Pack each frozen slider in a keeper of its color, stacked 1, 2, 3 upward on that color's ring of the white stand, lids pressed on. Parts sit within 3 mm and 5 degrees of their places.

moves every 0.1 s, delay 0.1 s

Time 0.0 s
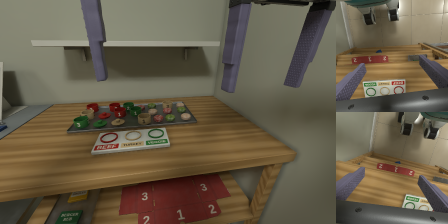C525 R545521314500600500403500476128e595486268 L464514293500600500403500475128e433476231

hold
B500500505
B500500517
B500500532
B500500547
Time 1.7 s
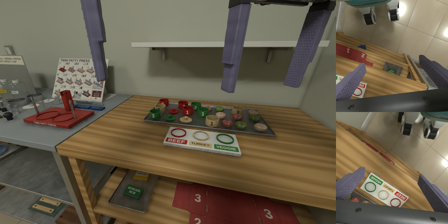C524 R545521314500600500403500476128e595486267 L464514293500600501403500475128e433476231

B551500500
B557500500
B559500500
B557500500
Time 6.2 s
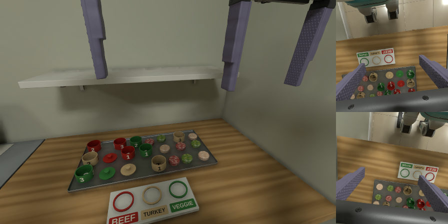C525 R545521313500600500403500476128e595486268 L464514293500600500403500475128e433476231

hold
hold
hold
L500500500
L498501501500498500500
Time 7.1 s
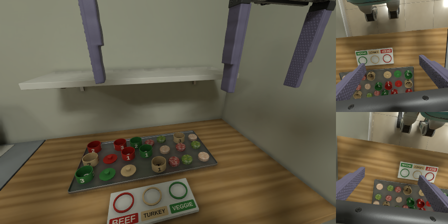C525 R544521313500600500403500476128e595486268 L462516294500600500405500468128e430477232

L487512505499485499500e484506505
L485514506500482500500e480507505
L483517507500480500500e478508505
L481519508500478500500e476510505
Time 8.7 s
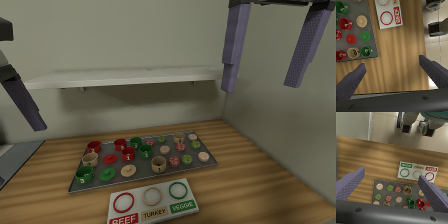C525 R544521313500600500403500476128e595486268 L431552306504599516527514405128e388505235

L483518505507469492500e480526489
L484516504507469492500e482525488
L485515504507470492500e484523487
L485513503507473491500e486522486
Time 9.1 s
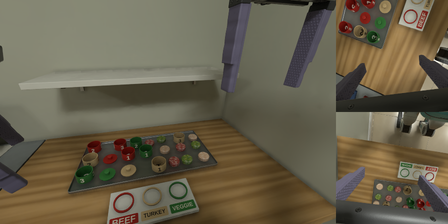C525 R544521313500600500403500476128e595486268 L423560308505596528570517431128e379516230

L486510502507475491500e488520486
L487509501506476492500e490518487
L489508501506479492500e493515488
L490506501505481492500e493515488
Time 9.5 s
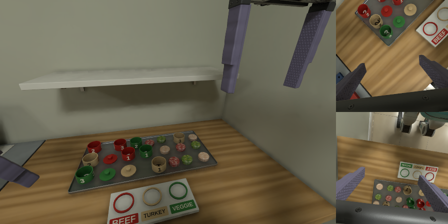C525 R544521313500600500403500476128e595486268 L416566309503591541594511469128e372527222

L491504500505484493500e495513490
L492503500504487495500
L494503499503489496500
L496502499503492496500
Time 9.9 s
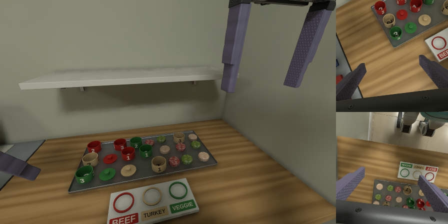C525 R544521313500600500403500476128e595486268 L413567310502588547599504490128e371531219

L497501500502495498500
L498500500
L500500500500499500500
L500500500
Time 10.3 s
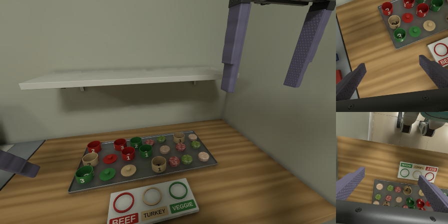C525 R544521313500600500403500476128e595486268 L411567309500587550600500499128e370532217

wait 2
R501500500
R503500501
R507500502501499500500
R513499503503498501500e510501492
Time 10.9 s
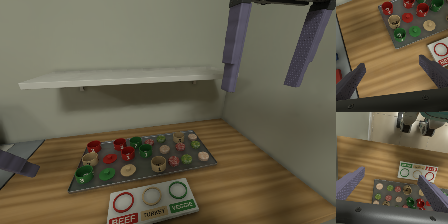C525 R545521314500600500403500475128e596486268 L411567309500587550600500499128e370532217

R519500505504497501500e514502488
R525500506505495502500e517504487
R529502506505494502500e521507485
R534504506506493502500e523509483
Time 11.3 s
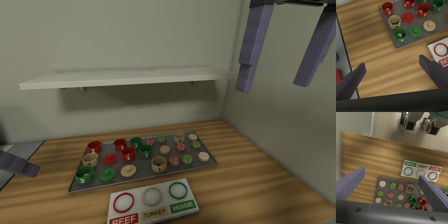C525 R553521316498600505404499471128e601487263 L411568309500587550600500499128e370532217

R537506506506492501500e526512481 L500500500
R540509506507490501500e527516481
R541513505507488502500e529521480
R540518505507485502500e530525481
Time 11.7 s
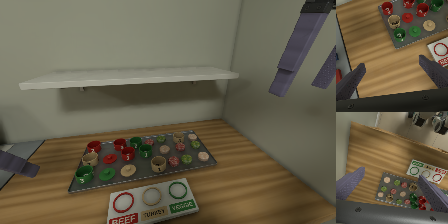C525 R569524318494599514409500459128e612493255 L411568309500587550600500499128e370532217

R537523505507483501500e530528483
R532528505508480501500e529533485
R525533506508477500500e527538488
R517537508509474500500e524541494
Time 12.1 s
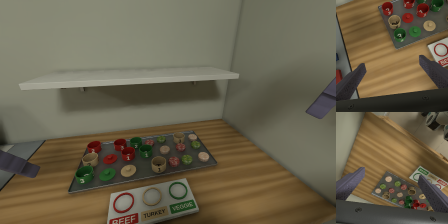C525 R586536321484596524426504433128e629511247 L411568309500587550600500499128e370532217

R507539510510471499500e521543498
R499540511510469498500e516542503
R494539511510470495500e512540507
R492538512511471493500e508538511
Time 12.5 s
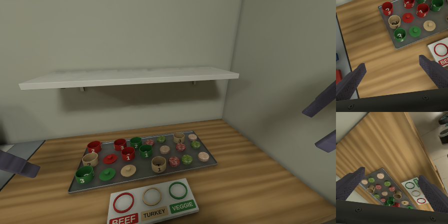C525 R588553325474592528462517409128e636529248 L411567309500587550600500499128e370532217

R489536513511470491500e505534513
R483534514511469489500e501529519
R477530514511468488500e499526523
R471525513512467487500e495524526
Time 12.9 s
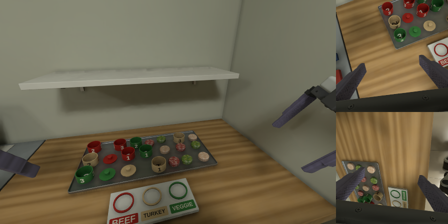C525 R582569331473591531510535407128e637543256 L411567309500587550600500499128e370532217

R467520513513467486500e493521527
R465516512514467486500e491514527 Le500502501
R463511511514467485500e490507526 Le500503501
R462506510515467484500e489504528
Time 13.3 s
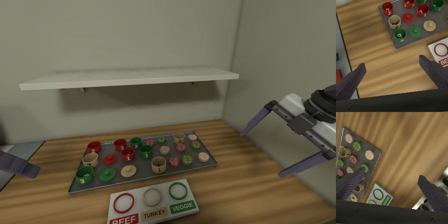C525 R568577337475590536560544433128e633550268 L411568309500587550600500499128e370533217

R463503508515468484500e488501526
R465501506515470484500e488497523 Le500499499
R468499504514473485500e488495521
R471497503513475486500e488493518 Le500499499
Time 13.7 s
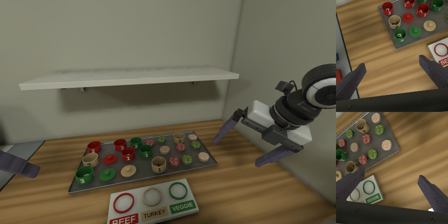C525 R551578340478587545592534479128e627549279 L411568309500587550600500499128e370532217

R474497502513477486500e489491515
R478496501512480487500e490491513 Le500503501
R481496500510483489500e490491511
R484496500508486490500e493491509
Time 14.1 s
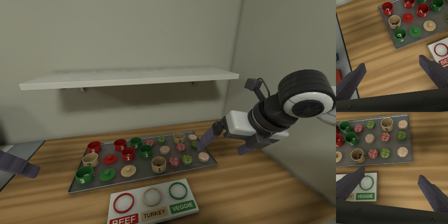C525 R542577341479582553598517513128e624546284 L411568309500587550600500499128e370532217

R488497500507489492500e495492506
R491498500505492494500e496495505
R494499500503495496500e498496503
Re499500502
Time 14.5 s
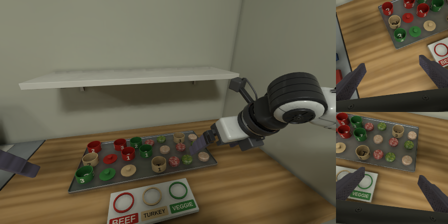C525 R536575341480579558595501532128e620542288 L411568309500587550600500499128e370532217

R500499500500499500500
hold
hold
hold
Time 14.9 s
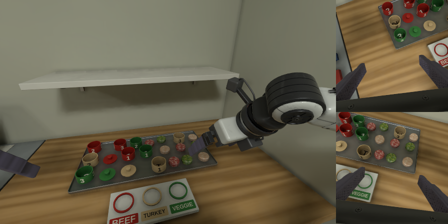C525 R535575341480579558594500533128e620543288 L411568309500587550600500499128e370532217

L510498506500502500500
L520497512501505499500
L529498519501507499500
L535501522502508500460
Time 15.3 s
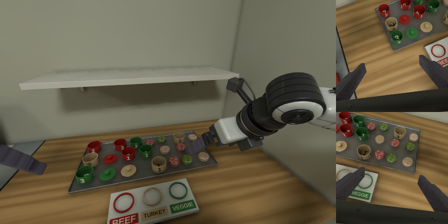C525 R536575341480579558594500533128e620543288 L417567313503586551600499494128e372530223

L541505525502509500460
L543508527502510500460
L544512527502510499460e515494533
L543515526502510499462
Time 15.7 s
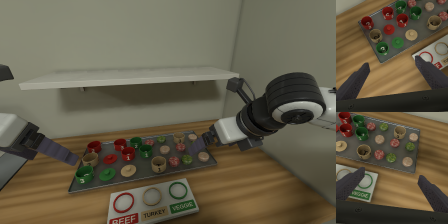C525 R536575341480579558594500533128e620543288 L435570324510585551598500480089e378527238

L542517526502510499500
L541519526502509499500
L541520525503509499500
L541521525503509499500
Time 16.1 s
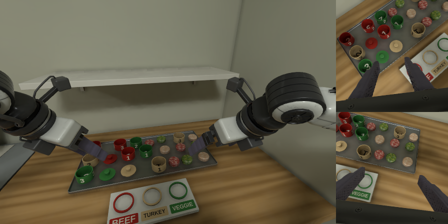C525 R536575341480579558594500533128e620543288 L454577336519584551594500466060e386528253

L540522525502509499500e523507529
L539523525502509499500
L539522525502509499500
L539522525502509499500
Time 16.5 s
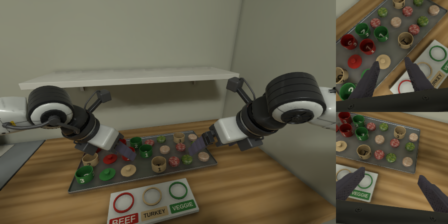C525 R536575341480579558594500533128e620543288 L471587346527582550589499454060e397533266

L540522525502509499500
L540521525502509499500
L540520525502509499500
L540519526503509499500
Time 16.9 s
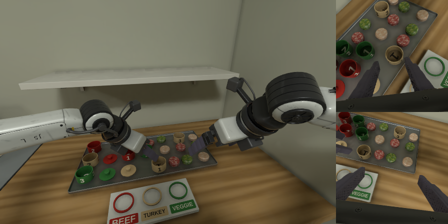C525 R536575341480579558594500533128e620543288 L489597357535581547581499442060e412540277

L539516525503509499500
L537513524502509499500
L531509520501507499500
L522506515501505499500
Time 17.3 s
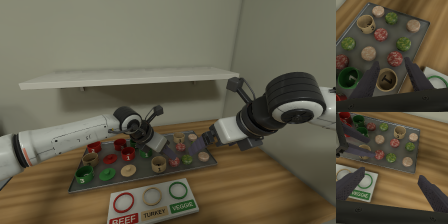C525 R536575341480579558594500533128e620543288 L505603367541580544573500432060e425546282

L511502509
hold
L499499501501500500500
hold
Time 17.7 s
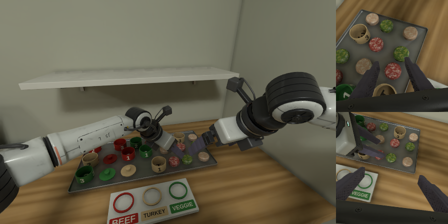C525 R536575341480579558594500533128e620543288 L511605371544579543570500429060e433549284

L500501500
L500509501
L500516501
L500519501
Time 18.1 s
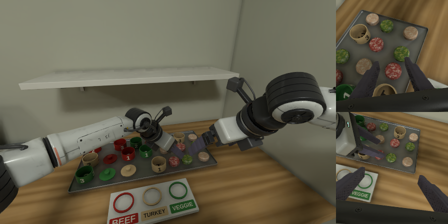C525 R536575341480579558594500533128e620543288 L511606371544579543570500429060e433550284

L500518500
L500514500
L500510500
hold
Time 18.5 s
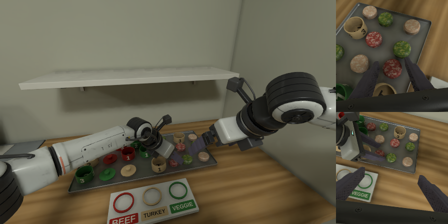C525 R536575341480579558594500533128e620543288 L511613371544579543570500429060e434554284

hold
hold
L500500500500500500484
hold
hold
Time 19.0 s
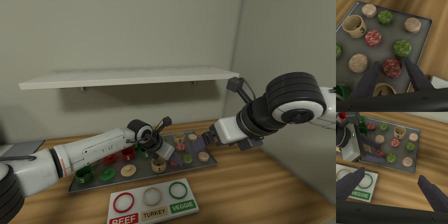C525 R536575341480579558594500533128e620543288 L511615371544579543570500429060e434555284

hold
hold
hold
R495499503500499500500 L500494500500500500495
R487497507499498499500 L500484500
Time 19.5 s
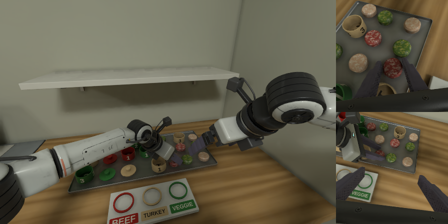C525 R535575341479579558594500534128e620542289 L511614371544579543570500429048e433554284

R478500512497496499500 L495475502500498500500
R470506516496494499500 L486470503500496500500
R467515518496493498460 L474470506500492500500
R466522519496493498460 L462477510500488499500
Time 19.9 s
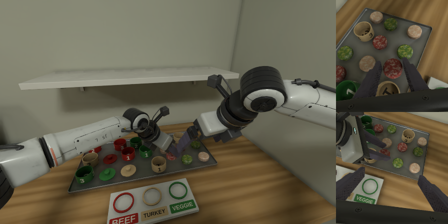C525 R523578348477583551591500541128e609542298 L505602372541579546575500434043e429547283

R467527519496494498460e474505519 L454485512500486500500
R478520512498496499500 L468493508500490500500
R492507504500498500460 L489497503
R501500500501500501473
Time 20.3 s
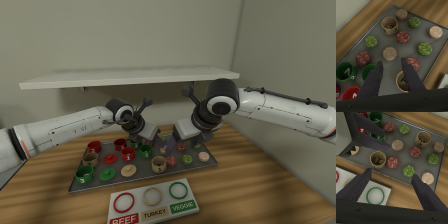C525 R513586353476585546588500547088e602544304 L492598376534578552583500445043e423544281

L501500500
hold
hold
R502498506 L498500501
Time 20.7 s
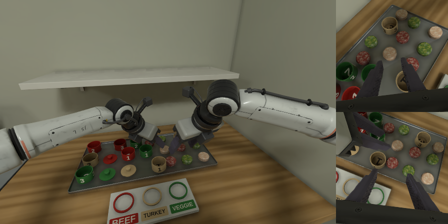C525 R514586353475585547589500547069e602544303 L492598376534578552583500445043e423544281

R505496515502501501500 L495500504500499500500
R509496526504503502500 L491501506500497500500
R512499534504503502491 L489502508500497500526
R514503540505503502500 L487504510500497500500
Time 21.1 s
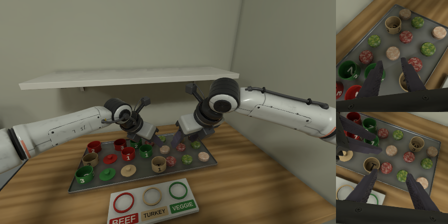C525 R517584363475582551590500544069e603545303 L488598378533578553585500447043e423544282

R515507543506504502500 L486506510500496500500
R515512544506504503500 L486506510500496500500
R514516543506504503500 L486507510500496500500
R514518542506504502500 L487509509500496500500
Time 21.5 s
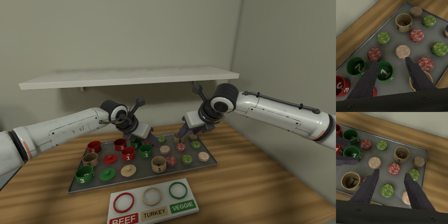C525 R523588380475577558592500539060e603548303 L483600382530579554587500452070e423546282

R513519542506504502500 L488510508500497500500
R514520541506504502500 L490508507500498500500
R514520541506504502500 L493507506500498501500
R513518540506503502500e491510504 L496504503
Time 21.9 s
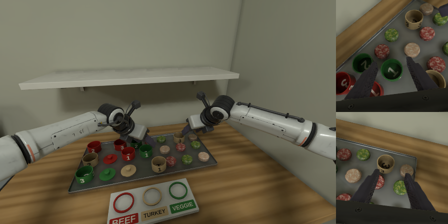C525 R530598400477571566594500533060e600555304 L478604386527579555590500456069e424548282

R512517539506503502500e489507505 L498502501500499500500
R510514534506503502500
R508509527505503501500
R505505517503502501500
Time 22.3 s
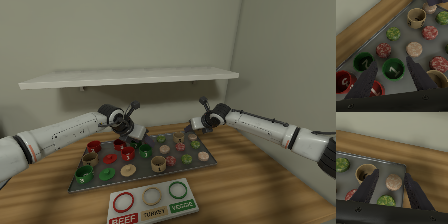C525 R535604415478565573596500529060e595558307 L477605386527579555590500456069e424549282

hold
hold
R500499500
hold
L501505500
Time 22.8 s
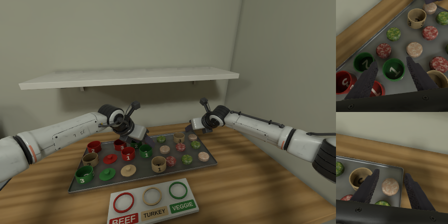C525 R535604417478564573596500528060e594558307 L477605386527579556590500456069e424549282

L501511500
L501516500
L500516501
L500513501
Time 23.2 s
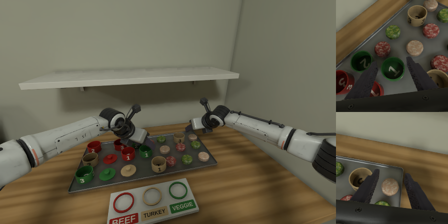C525 R535604417478564573596500528060e594558307 L478610386527579555590500456069e425552282

L500510500
L500506500
hold
hold
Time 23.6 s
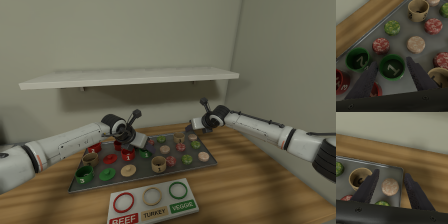C525 R535604417478564573596500528060e594558307 L478614386527579556590500456069e425553282

L500500500500500500487
hold
hold
hold
L500497499
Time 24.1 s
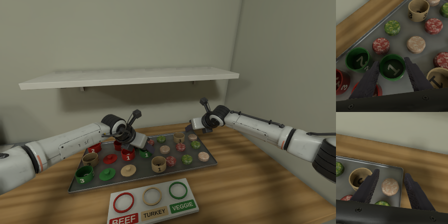C525 R535604417478564573596500528060e594558307 L478614386527579556590500456059e425553282

L501487498
L503477496500501500500
L510471487500502500500
L518472477500502500500
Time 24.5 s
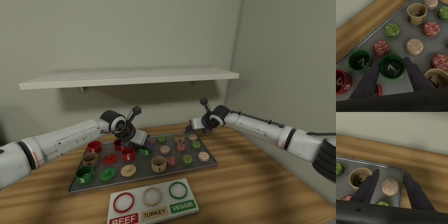C525 R535604417478564573596500528060e594558307 L479607385527579555590500456059e423548282

L526480467500503500500
L531489460499504500500
L532497457499504500500
L533502457500505500500
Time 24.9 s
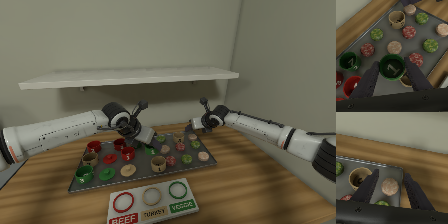C525 R535604417478564573596500528060e594558307 L491599369530579554587500451059e417542279

L533506458500505500500
L533508458499505500500e502494500
L531510459499504500500
L529510463499504500500
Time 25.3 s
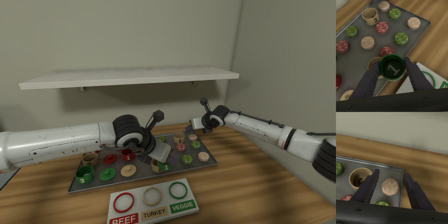C525 R535604417478564573596500528060e594558307 L505602351533579552584500446059e418539279

L523509470499503500500
L516507478500502500500
L509504488
L503501497499501499500
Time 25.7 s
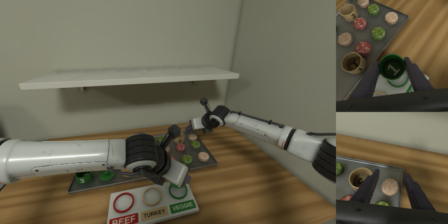C525 R535604417478564573596500528060e594558307 L514605339535579551582501443059e420540280

L500500501
hold
R500501500 L499500499
R501506500 L498503497
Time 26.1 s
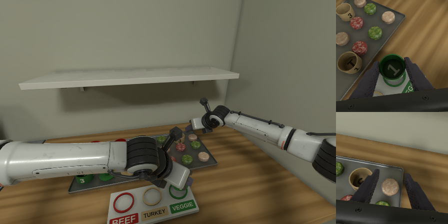C525 R535604417478564573596500528060e594558307 L514605339536579550582499442059e420541280

R501512500 L496506495
R500515500 L496507495
R500515500 L497506496
R500514500 L499506498
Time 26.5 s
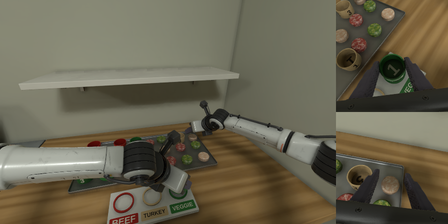C525 R535610417478564573596500528060e594561307 L513608337536579550581499442059e418542280

R500512500 L500506500
R500509499 L500506500
R500506499 L499505500
R500502500
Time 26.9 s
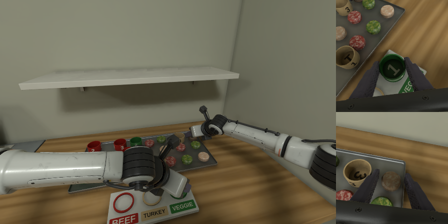C525 R535614417478564573596500528060e594563307 L512610337536579550581499442059e418544280

L500501500
hold
R499500500500500500484 L500501500500500501509
hold
